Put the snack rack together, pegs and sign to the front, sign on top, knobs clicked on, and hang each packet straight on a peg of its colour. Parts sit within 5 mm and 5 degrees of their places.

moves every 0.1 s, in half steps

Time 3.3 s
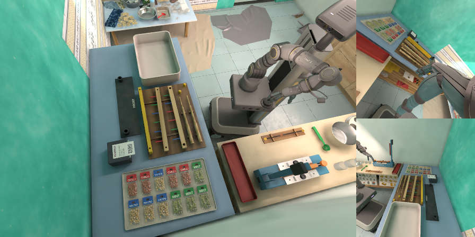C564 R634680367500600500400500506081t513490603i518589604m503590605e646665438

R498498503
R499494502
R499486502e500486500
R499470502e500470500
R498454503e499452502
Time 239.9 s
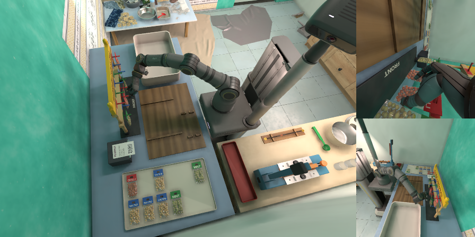C564 R433726407430569480527499404037t514504604i512571606m505537558e522663409

hold
Rm500500503
hold
hold
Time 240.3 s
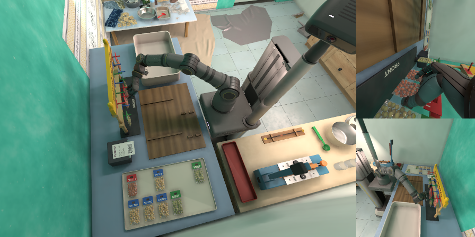C564 R433726407430569480527499404037t513505604i512573606m505537562e522663409

hold
hold
hold
hold
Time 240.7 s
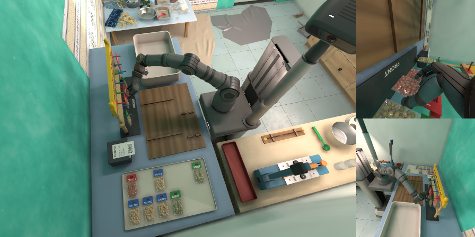C564 R433726407430569480527499404037t513505604i512573606m505537562e522663409

hold
hold
hold
hold
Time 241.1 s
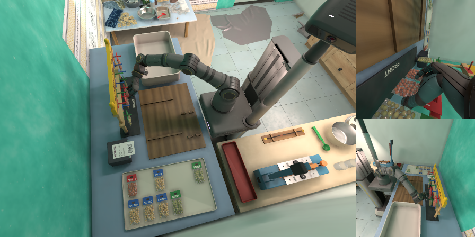C564 R433726407430569480527499404037t513505604i512573606m505537562e522663409

hold
hold
hold
hold
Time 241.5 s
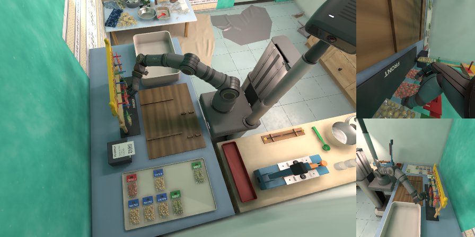C564 R433726407430569480527499404037t513505604i512573606m505537562e522663409

hold
hold
hold
hold
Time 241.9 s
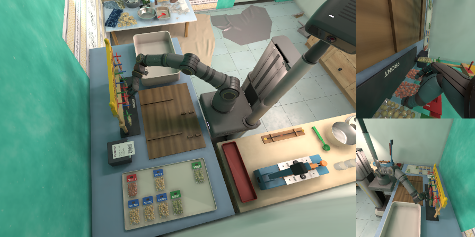C564 R433726407430569480527499404037t513505604i512573606m505537562e522663409

R511490502t500499500i500502500
R521480502
R537470491498506496500
R549468470496510492500t500501500i500499500
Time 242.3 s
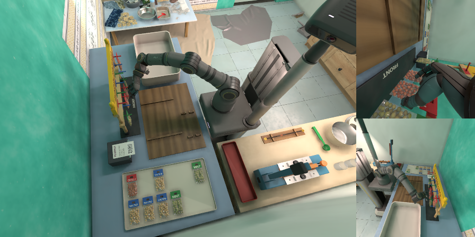C564 R436724407430569481526499403039t513504604i512575606m505537562e523660408

R557480434492520487500t500504500i500497500m500500499
R559494400488526482500t500501500i500499500m500499500
R560506376486532478500
R559510366484534474500
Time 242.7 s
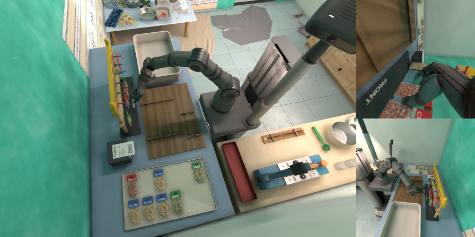C564 R445722394434574485513492401036t513506604i512573606m505536562e531647401

R561512365484534474500t500499500
R559512364484534474500
R559514364484534474500
R559514364484534474500m500501500
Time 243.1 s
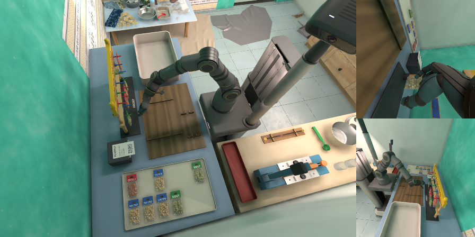C564 R455724372442581490492483402037t513505604i512573606m505536562e540639393

R558514365485536475500
R558512365485536475500
R558512365485536475500
R558512365484534474500
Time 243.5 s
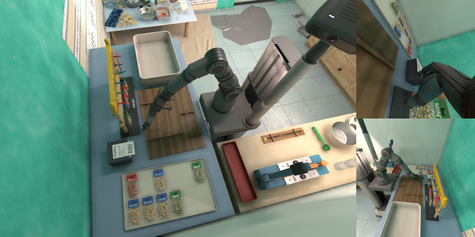C564 R464726351452588494470477408037t513505604i512573606m505537562e547635387

R558512365482534476500
R559514366482534476500
R558512368484536477500
R558514368484536474500
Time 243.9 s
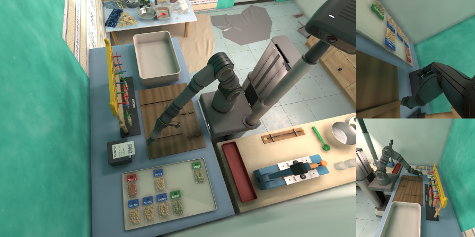C564 R474729329463593494449474418037t513505604i512573606m505537562e550635379

R558514368484536474500
R557514367484536474500
R557512367484536474500
R558512365482536476500
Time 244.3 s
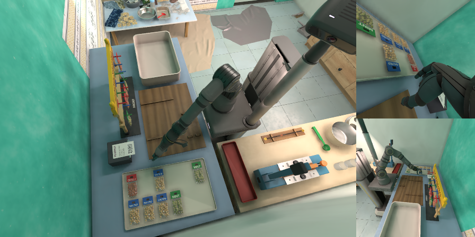C564 R484731308476597492431477432037t513505604i512573606m505537562e556637366

R558512365482536476500
R559512364484536477500
R559510364484536477500
R560508362483534479500
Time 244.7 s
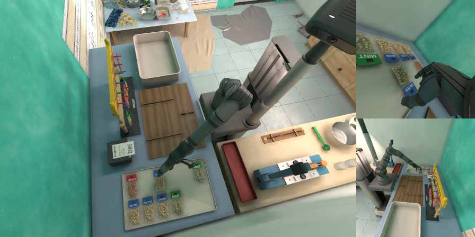C564 R493734286487598488415483449037t513505604i512573606m505537562e570647347

R562508363483534479500e579600419
R561510365481534478500e558606433
R557512370483534479500e535606444
R553514379485532480500e513602456
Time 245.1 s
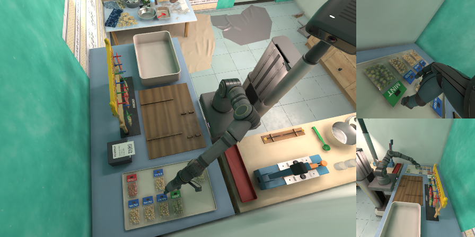C564 R503736264497598480406490468037t513505604i512573606m505537562e581664335

R545512402488526482500e499584470
R532508432490520486500
R519504462
hold
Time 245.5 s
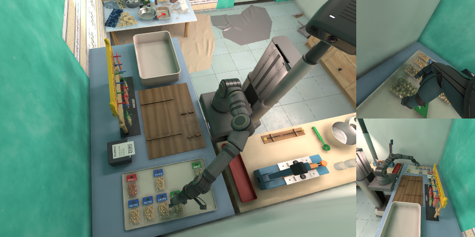C564 R509737251502597475402497481037t513505604i512573606m505537562e580675331

hold
hold
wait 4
R498498503
hold
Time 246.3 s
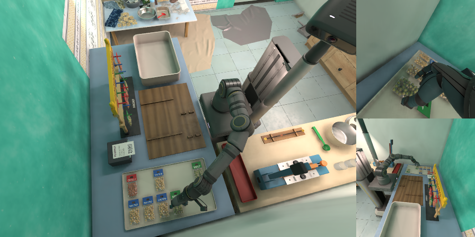C564 R510737250502597474402497481037t513505604i512573606m505537562e580676331

hold
R499498502
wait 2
R497510501
R496520499
R496530499
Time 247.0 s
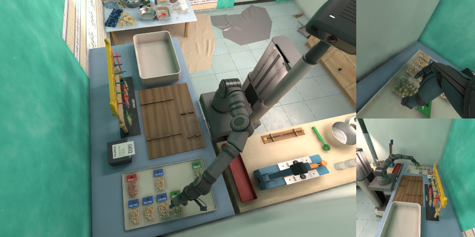C564 R510739250502597474402497481037t513505604i512573606m505537562e580676331

R496532499
R496528502
R497520501
R499510502
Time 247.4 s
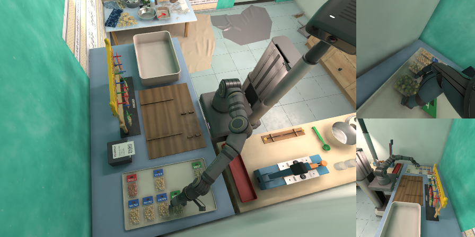C564 R509743250502597474402497481037t513505604i512573606m505537562e579679330

hold
hold
Rt500505500i500496500
hold
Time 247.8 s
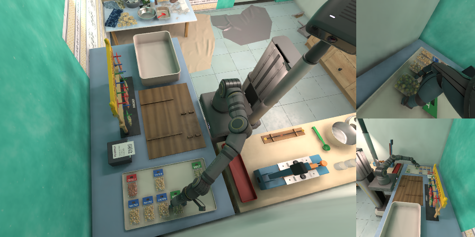C564 R509744250503597474402498481036t513506604i512571606m505537562e579679330

hold
Rt500505500i501496500
Ri501496500
Rt500505500i500496500
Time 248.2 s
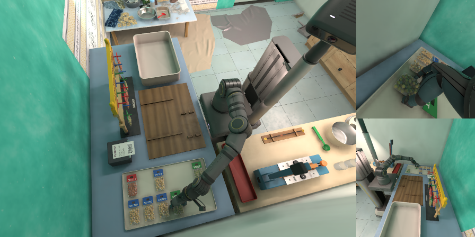C564 R509744250503597474402498481032t513508604i513568606m505537562e579679330

Rt500503500
Rm500500498
Rt500504500m500500497
Rt500505500i501497500
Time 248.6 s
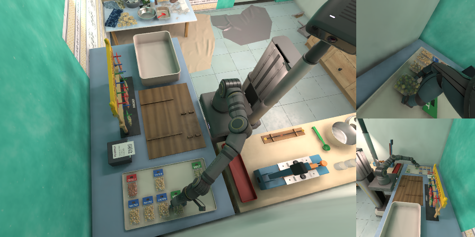C564 R509744250503597474402498481032t513508604i512567606m505537560e579679330

Rm500500498
hold
hold
R499484502
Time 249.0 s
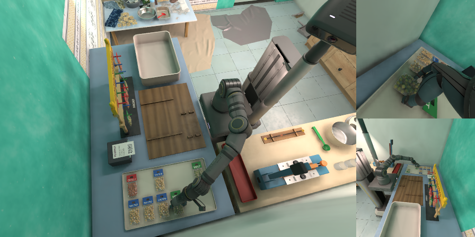C564 R509744250503597474402498481032t513508604i513567606m505537559e579679330

R496466507499498502500
R488448525503492509500
R477438552509486516500
R464442582516478526500
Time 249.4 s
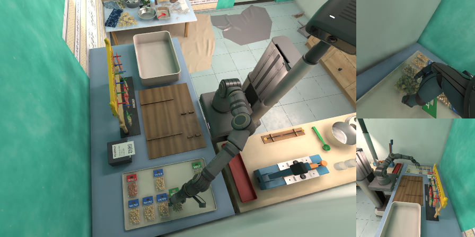C564 R507736254499597477403493476031t513508604i513568606m505537559e581673332

R454448604522472532500
R446456618524468536500
R445460624526466537500
R446462625526464537500
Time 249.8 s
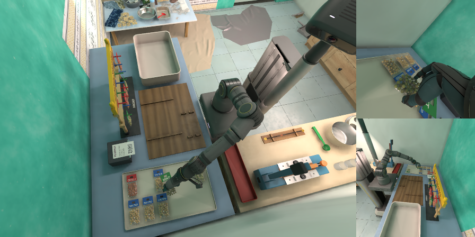C564 R498729273483598487412479458031t513508604i513568606m505537559e583659338

R448462627526464537500
R446462625526466537500
R446462625526466537500
R445462627527466538500
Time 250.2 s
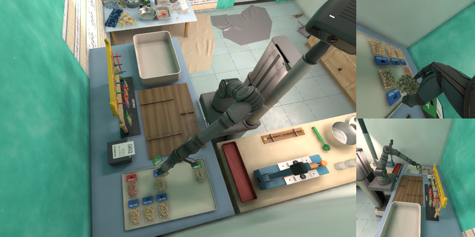C564 R489722293464593495428469438031t513508604i513568606m505537559e579646348

R446462625527464538500
R446462625526464537500
R446462625526466537500
R445462627525466538500
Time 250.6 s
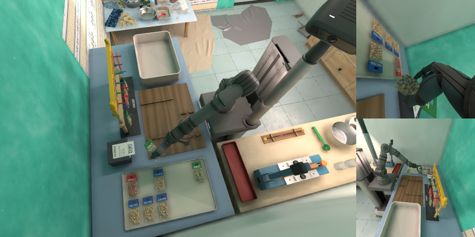C564 R479716313445584499449466421031t513508604i513568606m505537559e572636360

R445462627525466538500
R445462627526464537500
R445462627526464537500
R445462627526464537500
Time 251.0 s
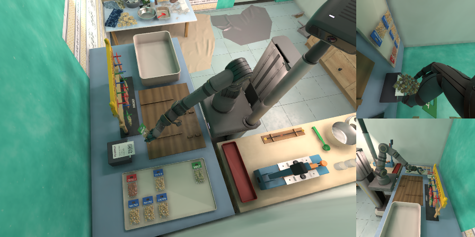C564 R470709333429570498473469409031t513508604i513568606m505537559e566632371

R444464629524466536500
R444464629524466536500
R444464629526466537500e450516500
R446464630526464537500
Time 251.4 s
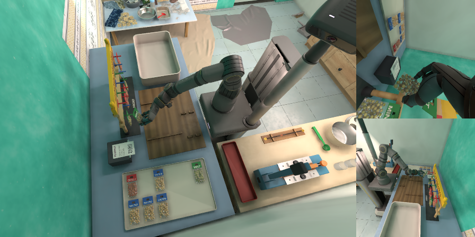C564 R460703353417555491496479402031t513508604i513568606m505537559e560632375

R444466629526464537500
R446466625524466536500
R449468618522468535500
R460474594518474527500
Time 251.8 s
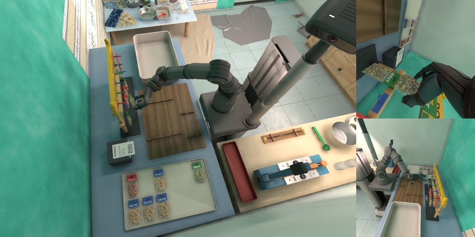C564 R451697372410539481518493402031t513508604i513568606m505537559e548637375

R471482567514482519500t501504500i499496499m500500499
R483490539507490512500
hold
hold
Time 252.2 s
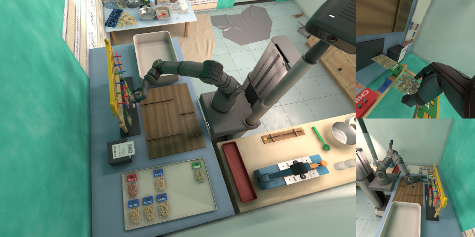C564 R448695379409534477525499403031t514508605i512567605m505537558e541641377

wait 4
R500500500
hold
hold
R494502498503500502500
R488502497504500505500
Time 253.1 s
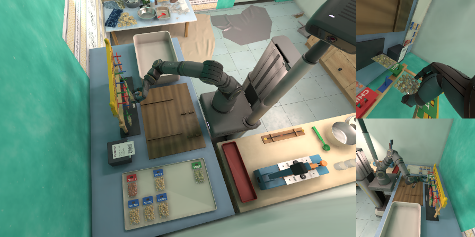C564 R448695379409533477524500403031t514508605i512567605m505537558e541641377

R477502491505500503500t499504500i501497500
R468500490504502501500
R467500492504502493500
R470500494506502487500
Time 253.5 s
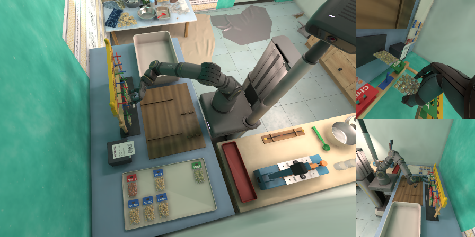C564 R443695377409534478524502403031t513508605i513568605m505537558e539643376

R479502498505500486500
R487500498503500488500i500497500
R493500500t500501500i500499500
Rt500499500i500501500
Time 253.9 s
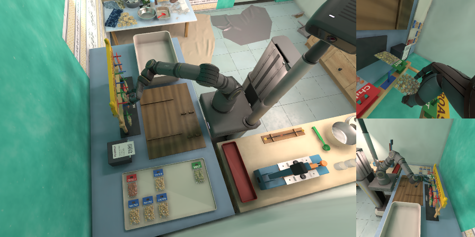C564 R441696377411540479524503403032t513508605i513568605m505537558e538644376

Rt500498500i500501500
Rt500498500i500502500
Rt500497500i500503500
Rt500496500i500505500m500500501
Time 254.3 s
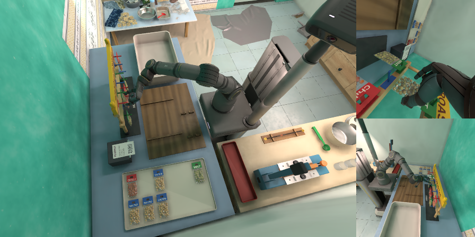C564 R441696377411541479524503403036t513505605i513571605m505537558e538644376

Rt500498500m500500502
Ri500503500m500500503
Rm500500503
hold
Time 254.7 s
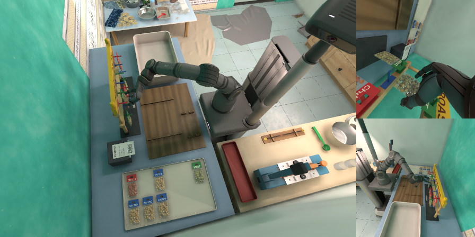C564 R441696377411541479524503403039t513504605i512574605m505537561e538644376

hold
Rm500500501
hold
hold
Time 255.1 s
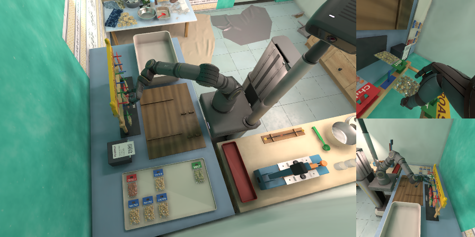C564 R441696377411541479524503403039t513504605i512575605m505537562e538644376

hold
hold
hold
hold
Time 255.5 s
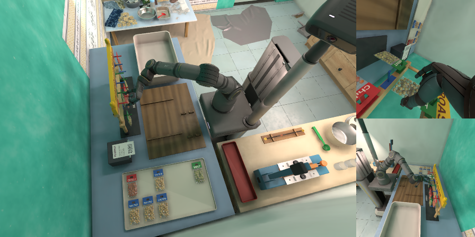C564 R441696377411541479524503403039t513504605i512575605m505537562e538644376

hold
hold
hold
hold
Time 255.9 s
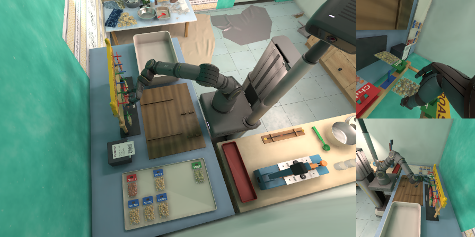C564 R441696377411541479524503403039t513504605i512575605m505537562e538644376

hold
hold
hold
R512494503e506496495
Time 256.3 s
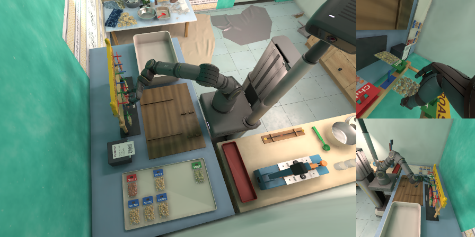C564 R441696377411541479524503403039t513504605i512575605m505537562e538644376

R527490504499500497500
R548484494497506493500
R563486478495516487500t499501500i500499500
R578496446489528473500t500503500i501496500m500500499
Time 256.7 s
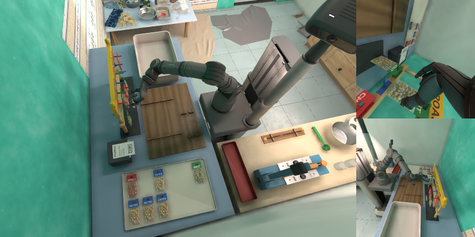C564 R448694376412544483519500402039t513504605i513574605m505537562e544640375

R583510416484540463500t500501500i500499500m500499500
R585522396481548453500
R586528387480554448500m500500501
R588530385478554447500
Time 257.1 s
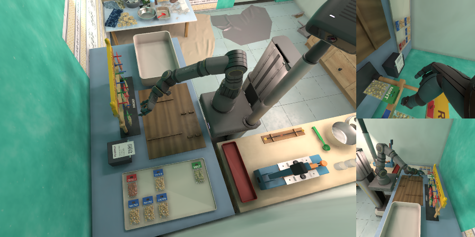C564 R462697360423564499492489401037t513505605i513573605m505536562e564629380

R588530385480554448500
R586532387482554449500
R587532390482552452500
R585534393482552456500
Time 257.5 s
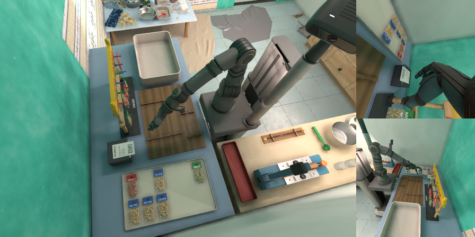C564 R477703342445583511460485410037t513505605i513573605m505537563e571626392

R587536397481550460500
R589542398480550462500e518504445
R592544400480548465500e527508429
R594548404483546469500e536512418
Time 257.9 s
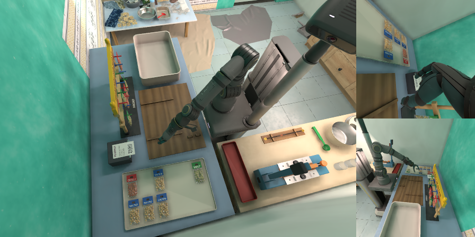C564 R492710326467594513434487426037t513505605i513573605m505537563e573627385

R595548407482542473500e542518417
R595552410482542476500
R596556413483540479500
R598560417485540483500
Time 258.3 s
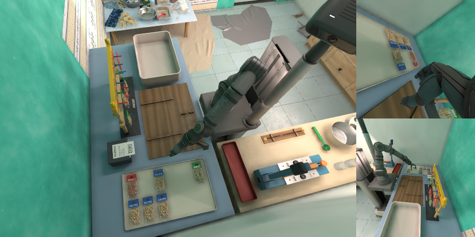C564 R508719311483598510417491445037t513505605i513573605m505537563e581630372

R599562418486538485500
R599562418485538487500
R598562419485536487500
R596562423486536488500
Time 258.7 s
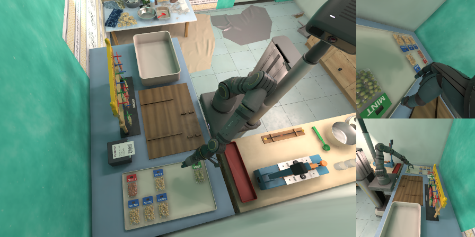C564 R525729298492600505407494465037t513505605i513573605m505537563e590637360

R593558428488534489500
R574548441490528490500
R553534458492520494500
R530520477
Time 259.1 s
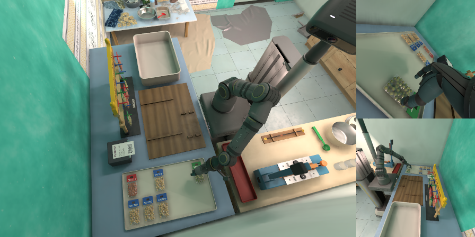C564 R537736288497600501402497479037t513505605i513573605m505537563e596645352

R514508490497504498500
hold
hold
hold
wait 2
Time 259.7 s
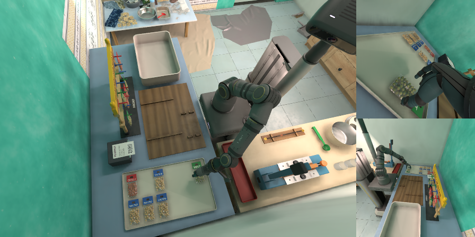C564 R538737287498600500402498480037t513505605i513573605m505537563e597646351

R496498502
hold
hold
R499508502
R499518502
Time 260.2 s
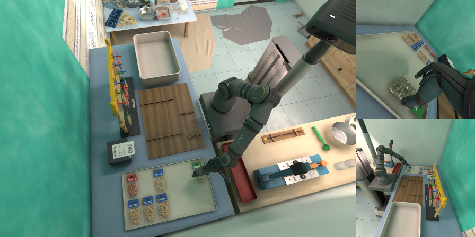C564 R538738287498600500402498480037t513505605i513573605m505537563e596646351

R499528502
R499534502
R499530502
R499524502
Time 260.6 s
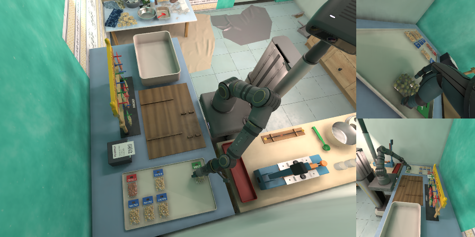C564 R538743287497600500402497480037t513505605i513573605m505537563e597648349

hold
R499506502
hold
Rt500502500i500497500
Rt500504500i500495500
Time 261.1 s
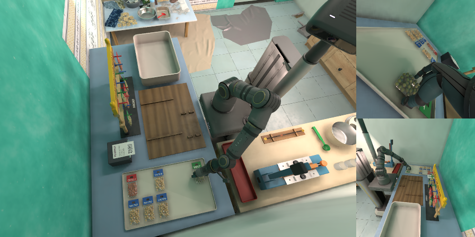C564 R538744287498600499402498480036t513505605i513572605m505537563e597649348

Ri500495500
Rt500504500i500495500
Rt500504500i500495500
Rt500505500i500495500
Rt500503500i500498500m500500499
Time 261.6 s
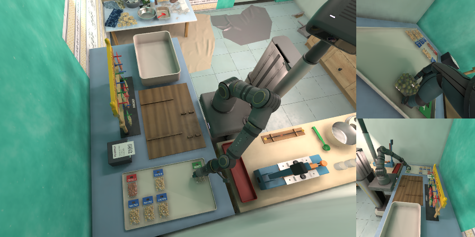C564 R538744287498600499402498480033t513506604i512566605m505537562e597649348

Ri500498500m500500498
Rt500505500i500497500m500500497
Rm500500497
Ri501497500
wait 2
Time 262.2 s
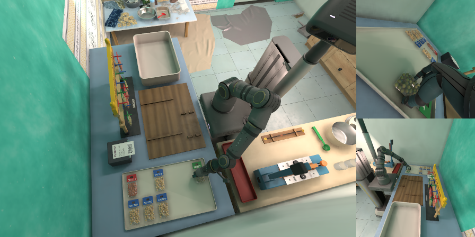C564 R538744287498600499402498480032t513507604i513566606m505537559e597649348

R498484503
R495466504498502499500
R487452515491510492500
R475448529484518482500
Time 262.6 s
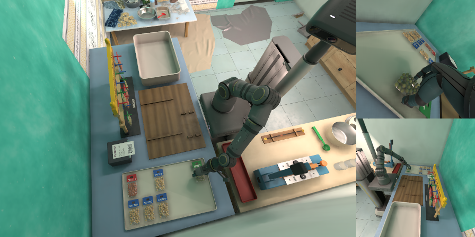C564 R538739288500600497401499483032t513507604i513566606m505537559e596646350

R459456547474530470500
R448466559468538461500
R443474566463542455500
R443478570461544454500
